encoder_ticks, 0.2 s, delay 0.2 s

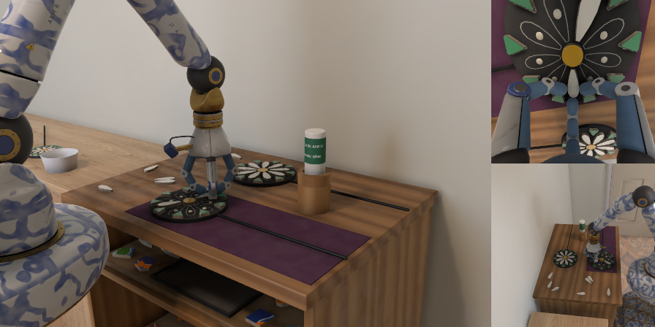R joints 8 24 -3 120 3 37 -62, 440 -76 13, -1 0 -100, 66 75 0, 20, tips 0 -19 133, 17 9 133, -14 7 132. Torso joints 489. Base. Camera -233 -760 391, 72 62 -31, 65 -76 -3
2144,2318,2009,3412,2077,2469,1339,20,0,-19,133,17,9,133,-14,7,132,489,0,0,2048

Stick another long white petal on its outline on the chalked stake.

2133,2296,2006,3415,2075,2487,1361,27,0,-22,133,19,11,133,-20,11,132,489,0,0,2048
